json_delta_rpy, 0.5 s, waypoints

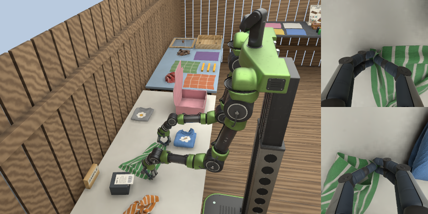R 548 -170 14, 0 0 -100, -96 -29 0, 0, tips 0 -4 140, 12 7 143, -12 7 143. L 569 143 14, 0 0 -100, 95 -31 0, 0, tips 0 8 141, 12 -7 143, -12 -8 143. Base. Camera 152 1161 1299, 24 -79 -56, -97 -24 -7

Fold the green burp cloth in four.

{"right": {"position": {"x": -5.9, "y": -1.3, "z": -0.2}, "thumb": {"thumb_x": 0.0, "thumb_y": 12.5, "thumb_z": -5.7}, "index": {"index_x": 0.0, "index_y": -12.8, "index_z": -4.9}, "middle": {"middle_x": 0.0, "middle_y": -11.6, "middle_z": -4.3}}, "left": {"position": {"x": -5.0, "y": 1.8, "z": -0.7}, "rotation": {"roll": 0.1, "pitch": 0.0, "yaw": 0.0}, "thumb": {"thumb_x": 0.0, "thumb_y": -15.5, "thumb_z": -8.0}, "index": {"index_x": 0.0, "index_y": 11.9, "index_z": -5.0}, "middle": {"middle_x": 0.0, "middle_y": 10.7, "middle_z": -4.6}}, "base": {"forward": -0.1, "left": -0.2, "turn_left": 0.0}}
